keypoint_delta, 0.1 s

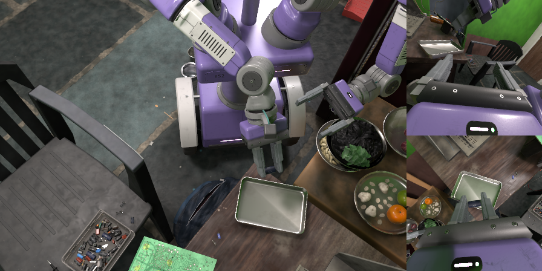R 155 838 343, 20 76 -62, -95 0 -30, 31. L 281 874 498, -88 7 -47, -48 -12 87, 94. Camera 1739, 0 89 45, 100 0 0

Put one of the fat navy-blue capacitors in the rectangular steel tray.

R515512477493500499506500502 L500500500
